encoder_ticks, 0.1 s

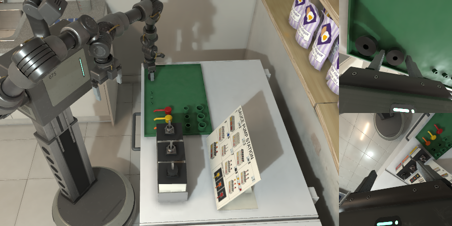R joints 136 -4 -87 112 -68 42 -145, 313 48 542, 0 0 -100, 0 100 0, 110. L joints 29 88 -131 90 12 -1 -40, 26 664 25, 1 0 -100, 76 -65 0, 58. Torso joints 935. Base. Camera 1050 -587 1434, -39 55 -74, 82 58 0
3601,2006,1054,3320,1278,2523,400,110,2382,3051,560,3067,2182,2033,1598,58,935,0,0,2048

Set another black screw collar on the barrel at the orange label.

3600,2006,1053,3321,1278,2522,401,110,2294,3043,645,3060,2183,2031,1600,58,936,0,0,2048
